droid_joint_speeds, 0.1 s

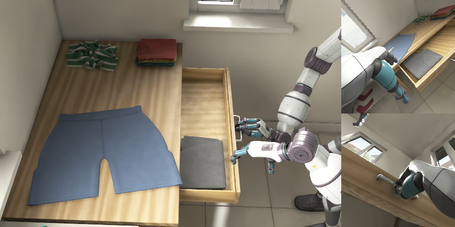R joints 28 30 -69 77 -111 -89 136, 544 -135 34, 100 -4 -9, 9 0 100, 0, tips 21 52 152, 29 65 155, 6 60 152. L joints 23 42 1 132 46 -79 11, 574 282 317, 10 -8 -99, -94 33 -13, 119, tips 21 14 152, 30 -130 154, 6 -130 154. Torso joints 495. Base. Camera 914 1207 1618, -2 -67 -74, -100 1 1

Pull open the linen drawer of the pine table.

[-0.04, 0.01, -0.01, 0.03, -0.02, -0.02, -0.02, 1.00, 0.000, 0.000, 0.000, 0.000, 0.000, 0.000, 0.000, 0.000, 0.000, 0.34, -0.26, -0.51, 0.05, -0.67, -0.55, 0.61, 0.00, 0.000, 0.000, 0.000, 0.000, 0.000, 0.000, 0.000, 0.000, 0.000, 0.001, 0.000, 0.000, 0.00]
